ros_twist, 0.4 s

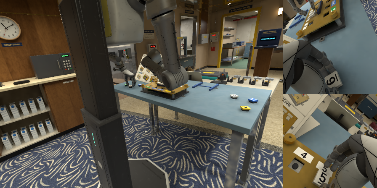R 460 59 931, 0 0 -100, 100 1 0, 33, tips 14 26 134, 26 74 135, 7 75 135, -11 44 67. L 360 370 870, 0 0 -100, -39 92 0, 27, tips 15 -30 134, 26 -72 135, 7 -73 135, -11 -46 60. Base. Camera -352 -622 1196, 61 72 -33, 74 -66 -9

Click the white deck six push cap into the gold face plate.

right_twist: {linear: {x: 0.002, y: 0.000, z: 0.009}, angular: {x: 0.00, y: 0.00, z: 0.00}}
right_gripper: {position: 0.018}
right_thumb: {thumb_x: 0.001, thumb_y: 0.028, thumb_z: -0.004}
right_index: {index_x: -0.002, index_y: -0.010, index_z: -0.001}
right_middle: {middle_x: -0.003, middle_y: -0.015, middle_z: -0.003}
right_ring: {ring_x: 0.000, ring_y: -0.001, ring_z: -0.006}
left_twist: {linear: {x: 0.000, y: 0.000, z: 0.000}, angular: {x: 0.00, y: 0.00, z: 0.00}}
left_gripper: {position: 0.012}
left_thumb: {thumb_x: 0.000, thumb_y: 0.000, thumb_z: 0.000}
left_index: {index_x: 0.000, index_y: 0.000, index_z: 0.000}
left_middle: {middle_x: 0.000, middle_y: 0.000, middle_z: 0.000}
left_ring: {ring_x: 0.000, ring_y: 0.000, ring_z: 0.000}
cmd_vel: {linear: {x: 0.000, y: 0.000}, angular: {z: 0.000}}
